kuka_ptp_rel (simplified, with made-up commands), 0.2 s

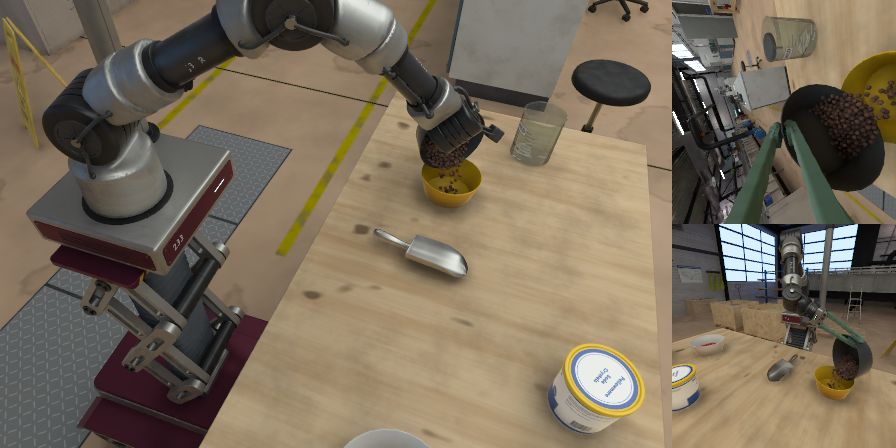R joints -11 52 12 87 -101 -50 -42, 613 420 210, 4 89 -45, -1 -45 -89, 2. Torso joints 325. Camera 623 -498 811, -21 63 -75, 95 32 0

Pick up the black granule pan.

PTP_REL {A1 2.29, A2 1.35, A3 1.37, A4 0.38, A5 2.99, A6 -1.44, A7 -1.32}
GRIP(0.0)
